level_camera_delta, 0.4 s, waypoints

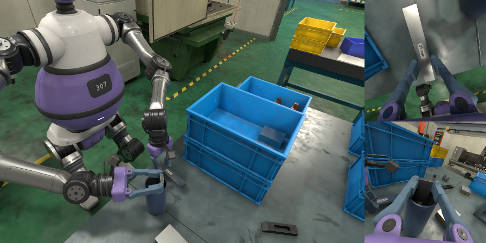R -39 525 364, 99 1 14, 14 0 -99, 29. L -31 644 511, 13 98 -12, -68 0 -73, 24. Camera 669, 4 64 77, 100 -6 0

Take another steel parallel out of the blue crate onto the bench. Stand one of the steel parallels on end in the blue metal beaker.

R500499500500500500471 L500507500500500500476
